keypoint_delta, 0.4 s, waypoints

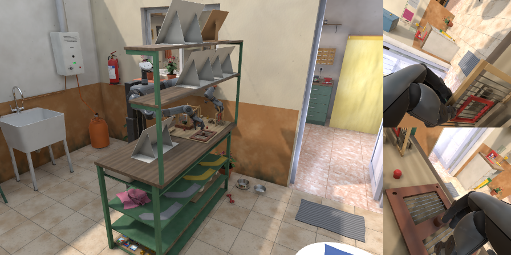R 67 867 2219, -1 100 0, 100 1 3, 37, tips 17 20 124, 26 73 125, 6 73 125, -13 40 67. L 300 800 2548, 22 94 26, -86 7 50, 4, tips 17 -35 123, 24 -56 125, 6 -56 125, -13 -40 66. Base. Camera 1857, 0 36 93, 100 0 0

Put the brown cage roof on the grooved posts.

R545504506508501499499500498t500500500i500500500m500500500r500500499 L500486501503501497495501502t502482494i499508497m500508496r500500497 B500500500
